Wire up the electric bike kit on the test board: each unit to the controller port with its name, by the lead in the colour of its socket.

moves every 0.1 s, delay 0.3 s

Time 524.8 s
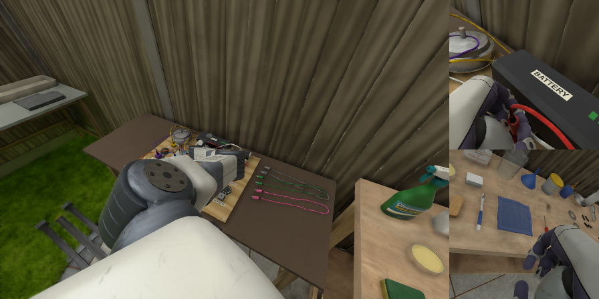C544 R636589173500600500585500552006t518532606i518562608m507544574r490540566l478539559e563573106 L481680440552576539559501419000t519459605i519449607m507455563r490456555l478458550e507603343 E558543

L496503500497500505500
hold
L496503499499499501500
hold
hold
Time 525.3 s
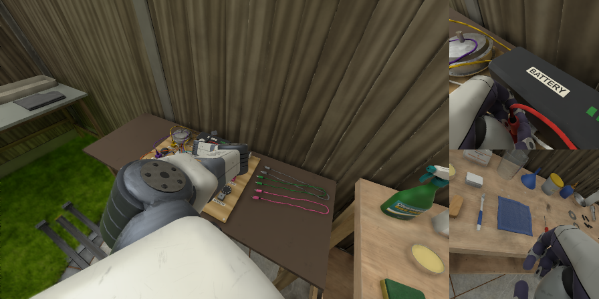C544 R636589173500600500585500552006t518532606i518562608m507544574r490540566l478539559e563573106 L481681441542585532559501419000t519459605i519449607m507455562r490456555l478458550e509599345 E558543

hold
L496504499500501500500
L496505499500503501500e495502501
L496505499500505501500
L496506499500507500500
L496507499499508500500
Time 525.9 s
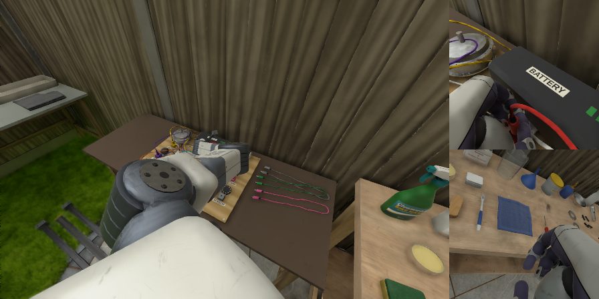C544 R636589173500600500585500552006t518532606i518562608m507544574r490540566l478539559e563573106 L481681441542585532559501419000t519458605i519449607m507455562r490456555l478458550e509599345 E558543

L496506499499507500500
L495504499500500500500t504474478
L495503499500493500500
L496503499500487500500
L496503499500486501500
